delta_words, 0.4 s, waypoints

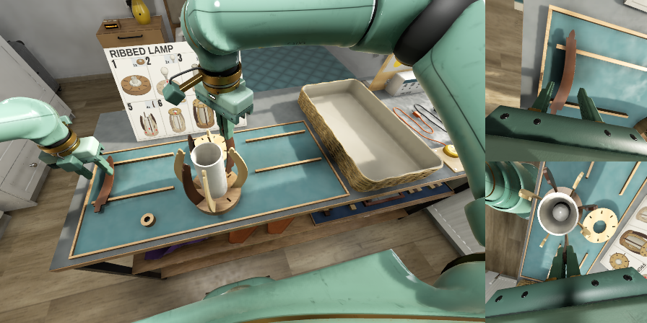R -37 301 294, 0 100 1, -73 -1 68, 5. L -420 456 281, 0 100 1, 97 0 23, 46. Base. Camera 524, 0 82 58, 100 0 0

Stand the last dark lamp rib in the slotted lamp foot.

R left 1 down 10 near 3 cw 1 close 5 L down 39 away 1 tipaway 0 B500500500
